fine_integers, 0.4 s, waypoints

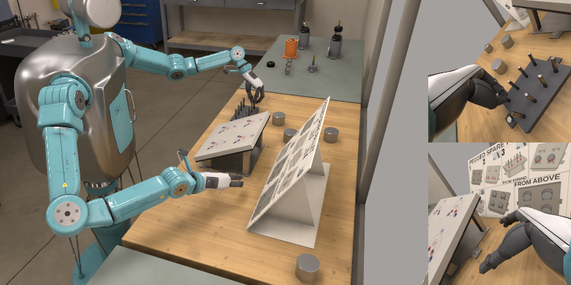R 483 -174 917, 13 84 -53, 98 -19 -6, 96, tips 15 -12 123, 21 106 124, 4 106 125. L 627 378 922, 0 0 -100, -81 58 0, 0, tips 16 -40 124, 22 -49 125, 4 -55 126. Base. Camera 493 -1077 1620, -3 84 -53, 100 2 -3
48325,-17416,91705,-17962,-14236,-9280,9600,1502,-1200,12308,2121,10564,12425,405,10633,12533,62696,37831,92189,14385,-27912,-58,0,1556,-4031,12368,2151,-4928,12516,387,-5513,12561,0,0,0

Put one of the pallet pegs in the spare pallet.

48320,-17420,91702,-17944,-14234,-9304,9600,1500,-1198,12309,2123,10560,12426,403,10630,12534,62647,37576,97332,14404,-27940,0,0,1542,-4504,12308,2125,-4717,12488,466,-5219,12481,1,-2,0
